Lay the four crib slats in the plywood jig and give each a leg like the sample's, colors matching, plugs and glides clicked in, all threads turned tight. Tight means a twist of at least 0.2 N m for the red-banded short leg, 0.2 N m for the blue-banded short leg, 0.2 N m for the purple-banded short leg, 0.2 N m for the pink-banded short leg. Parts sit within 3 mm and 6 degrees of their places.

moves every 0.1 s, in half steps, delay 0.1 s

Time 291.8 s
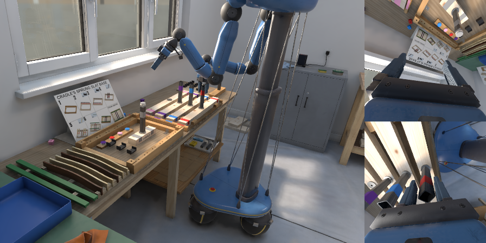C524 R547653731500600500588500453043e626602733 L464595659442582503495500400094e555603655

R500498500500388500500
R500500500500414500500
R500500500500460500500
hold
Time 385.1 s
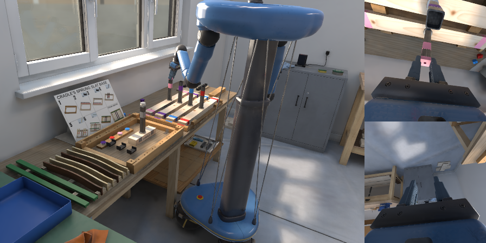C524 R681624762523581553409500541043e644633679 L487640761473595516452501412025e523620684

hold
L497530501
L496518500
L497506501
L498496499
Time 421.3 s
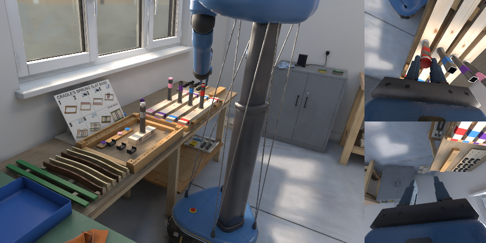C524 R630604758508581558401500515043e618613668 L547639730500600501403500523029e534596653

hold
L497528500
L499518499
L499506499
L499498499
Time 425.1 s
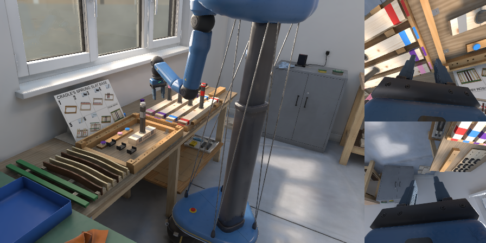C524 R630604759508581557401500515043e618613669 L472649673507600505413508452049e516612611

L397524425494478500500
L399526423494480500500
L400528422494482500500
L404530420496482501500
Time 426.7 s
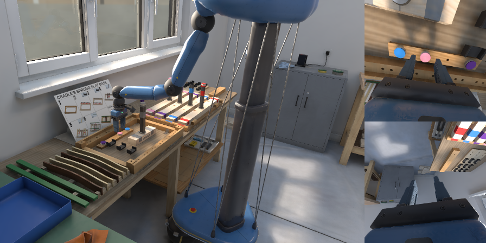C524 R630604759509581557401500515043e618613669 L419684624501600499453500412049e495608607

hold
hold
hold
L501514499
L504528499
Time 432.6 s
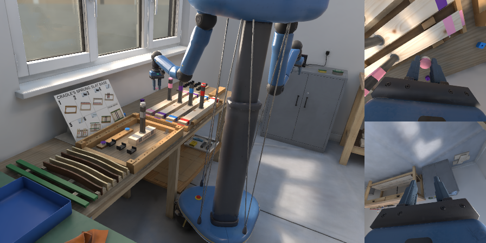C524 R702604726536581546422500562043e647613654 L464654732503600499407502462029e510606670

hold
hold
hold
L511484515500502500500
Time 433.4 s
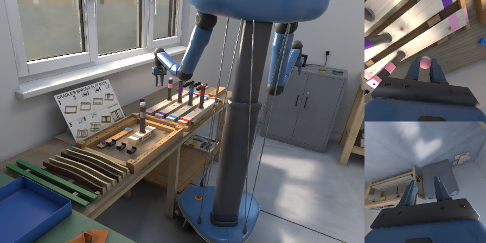C524 R703604726536581546422500562043e647613654 L467648738502600499407502464029e511604674

L559436583503508503500
L557454568500506500500
L551472552498504500500
L538494530498504500500
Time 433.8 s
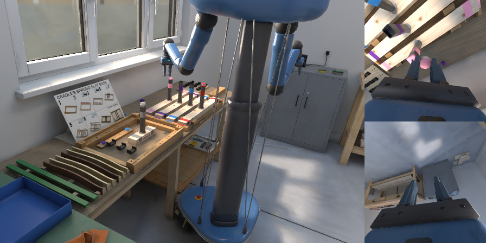C524 R703604726536581545422500562043e647613654 L480634755499600501405500469029e512599687

L524508512
L510508502499500498500
hold
hold
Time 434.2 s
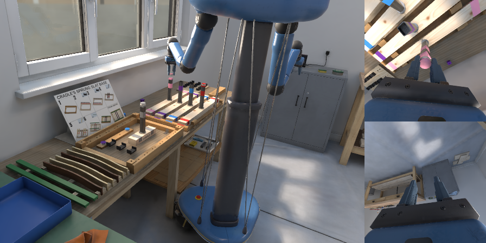C524 R703604726536581545422500562043e647613654 L487633761500600499404500471029e514597690

hold
hold
hold
hold
L500510500
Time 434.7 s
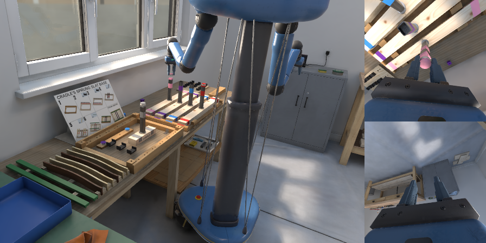C524 R703604726536581545422500562043e647613654 L487633761501600499404500471029e514597690

L500518500
L500520500
L500518500
L500518500
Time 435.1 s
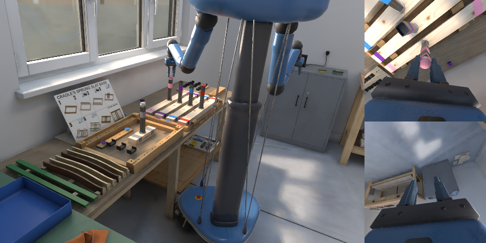C524 R703604726536581545422500562043e647613654 L487637761501600499404500471029e514597690

L500516500
L500520500
L500528500500500500500
L500536500
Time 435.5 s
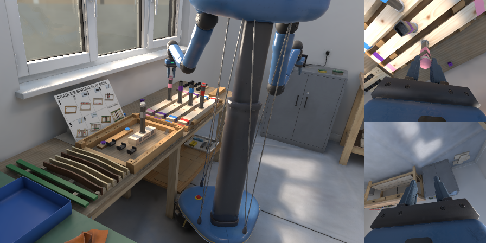C524 R703604725536581546422500562043e647613654 L487638761500600500404500471029e514598689

L500542500
hold
hold
hold
L500530500
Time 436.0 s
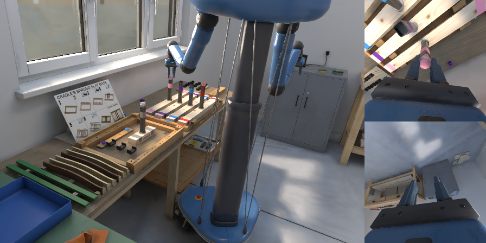C524 R703604725536581546422499562043e647613654 L487638761499600501404500471029e514598689

L500518500
L500506500
L500498500
L500496500
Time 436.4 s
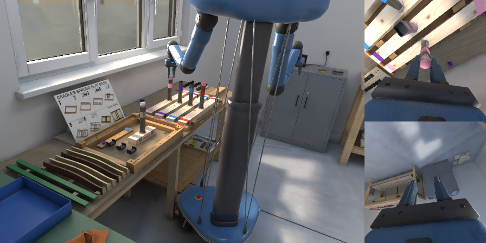C524 R703604726536581546422500562043e647613654 L487638761500600500404500471029e515598689

hold
hold
L502496500500500500514
hold
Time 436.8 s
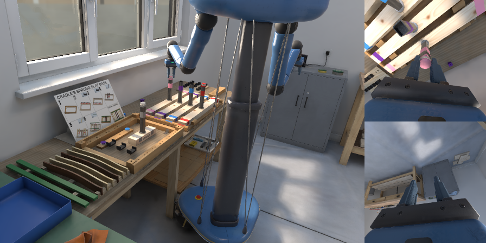C524 R703604726536581545422500562043e647613654 L487638761500600499404500471029e515598689

hold
hold
L500498498
hold
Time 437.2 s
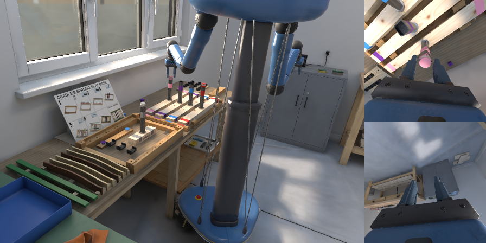C524 R703604726536581545422500562043e647613654 L487638762500600500404500471043e515598689

hold
hold
L500486500
L498472501
L482468508502494500500
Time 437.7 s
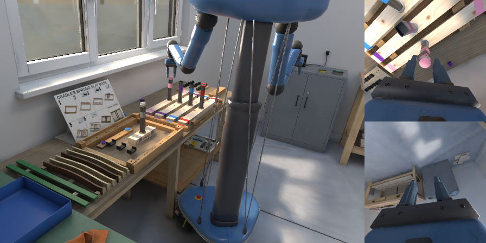C524 R703604726536581545422500562043e647613654 L487637761500600499404500471043e514598689

L462472513505488503500
L433476512505480503500
L407476507505472503500
L402482502505470503500
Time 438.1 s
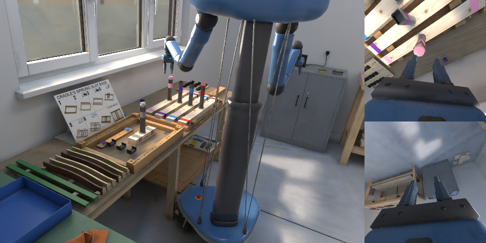C524 R703604726536581546422500562043e647613654 L479630764498600502407499463043e510595692

L411490500505474505500
L434494499503482505500
L459494500501488502500
L481496501
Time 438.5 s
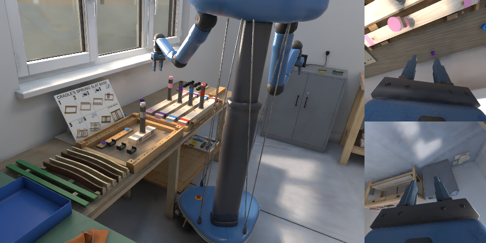C524 R702604726536581546422500562043e647613654 L461628764495600505416499446043e502590695

hold
hold
hold
hold
hold
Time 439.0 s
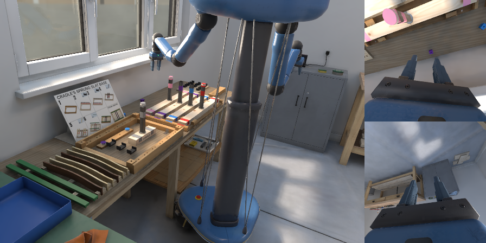C524 R703604726536581545422500562043e647613654 L457627764495600505418498444043e500589695

R500506500 L500506500
R500516500e500516500 L500516500e500516498
R500526500e501530502 L500526498e500530498
R500532500e503538503 L500534498e500538500
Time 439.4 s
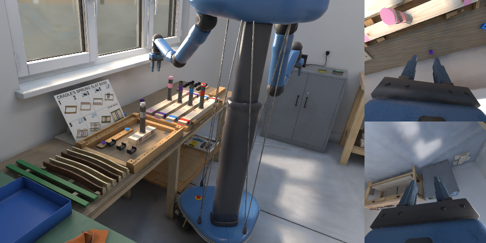C524 R703607726536581545422500562043e646614654 L457630764495600505417498444043e500590695

R500540500e499540498 L500542500e500540498
R500552500e494542492 L500550500e500542498
R500550500e496542493 L500548500e500542498
R500542498e499540498 L500542500e500542500
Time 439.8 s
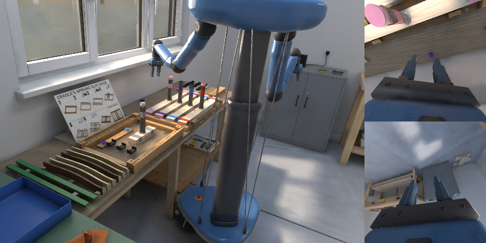C524 R703617726536581545422500562043e646623653 L457640764495600505417498444043e500599695

R500538498e500540500 L500538500e500540500
R500540500e500540500 L500540500e500540500
R500538500e501540502 L500538500e500540500
R500538500e500540500 L500538500e500540500
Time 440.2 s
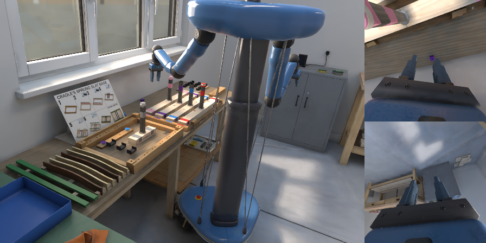C524 R703625726536581546422500562043e646632653 L457648764495600505417498444043e501608695

R500538500e500540500 L500536500e500540500
R500540500e500540500 L500538500e500540500
R500540498e500540500 L500540500e500542500
R500540500e500540500 L500542500e500542498
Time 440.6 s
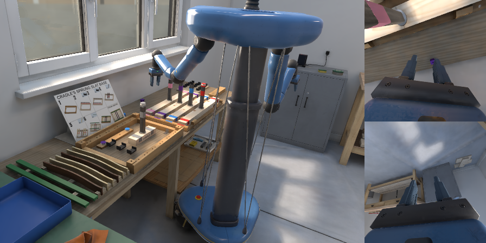C524 R703634726536581546422500562043e646641653 L457657764495600505417498444043e501617695

R500538500e501540502 L500538500e500540500
R500540500e500540500 L500538500e500542500
R500540500e500540500 L500540500e500542498
R500540500e500540500 L500540500e500542498
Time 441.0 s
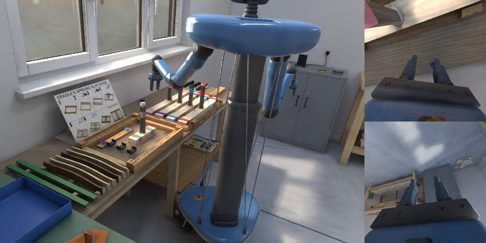C524 R703643726536581546422500562043e646650653 L457666764495600505417498444043e500626695

R500540498e500540500 L500540500e500542500
R500540498e500542500 L500538500e500542500
R500536500e503540503 L500536500e500542500
R500528500e506540508 L500530500e500540500
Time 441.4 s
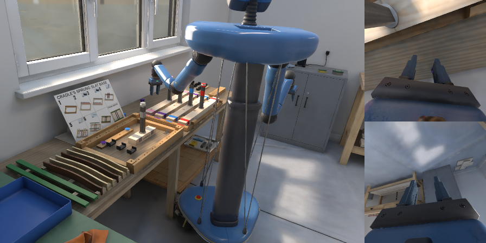C524 R703653726536581545422500562043e646659653 L457676764495600505417498444043e501635695

R500520500e506530508 L500520500e500530500
L500508498
hold
hold
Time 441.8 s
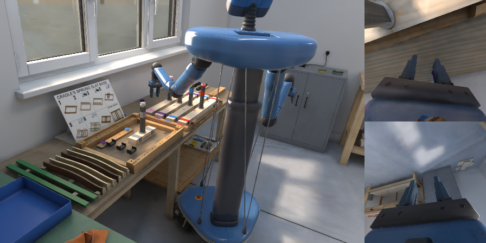C524 R703657726536581545422500562043e647665654 L457679764495600505417498444043e500641695

L500502500
hold
L500500500500498500500
L484500506502488500500
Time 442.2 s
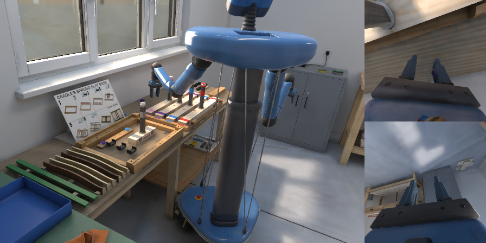C524 R703657726536581546422500562043e647665654 L457680764495600505417498444043e500641695

L461502517503476503500
L435502527505462505500
L417502534507450506500
L417504532507450506500
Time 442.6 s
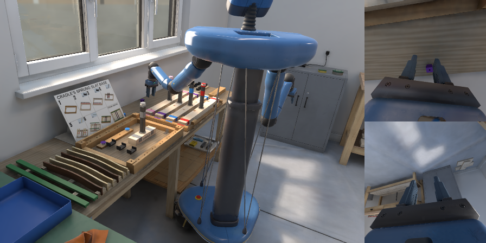C524 R703657726536581546422500562043e647665654 L449680768492599506429498430043e496636698

L433508528507458506500
L456514518505474503500
L482522508502488500500
L496520501
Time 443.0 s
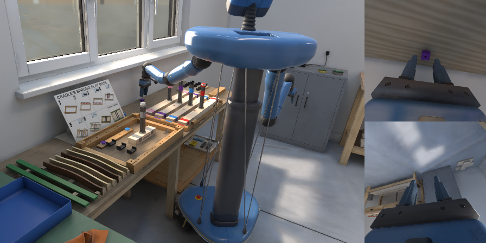C524 R703657726536581545422500562043e647665654 L435682774487599506453499412043e488624704

L500508500501500502500
hold
hold
hold
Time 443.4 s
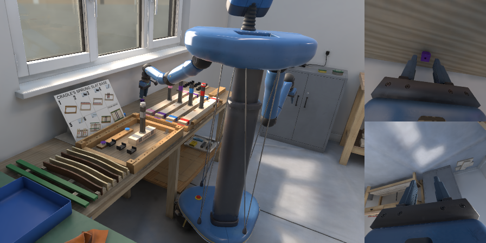C524 R703657726536581545422500562043e647665654 L434685774486599507455500411043e488624704

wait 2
L496514501
L494528500
L494532500
L496528501
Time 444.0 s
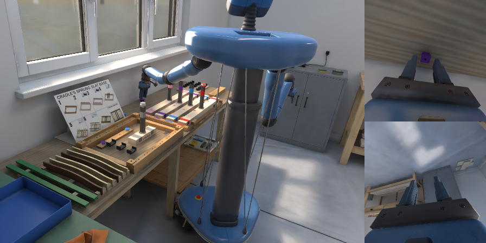C524 R703657726536581545422500562043e647665654 L434688774486599507455500411043e488622705

L498514501
hold
L500500498
L500500498500500500460
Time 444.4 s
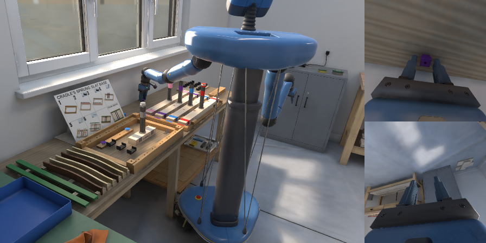C524 R703657726536581545422500562043e647665654 L433691774486599507455499411043e487620706

L500500500500500500460
L500500500500500500460
hold
L500500500500500500470
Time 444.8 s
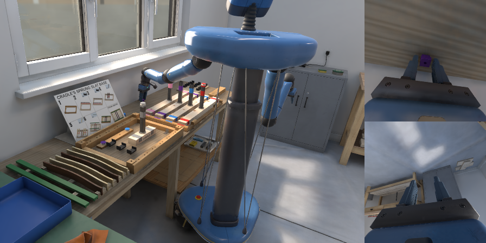C524 R703657726536581545422500562043e647665654 L433692774486599507455499411030e487620706

hold
hold
hold
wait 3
L500494500
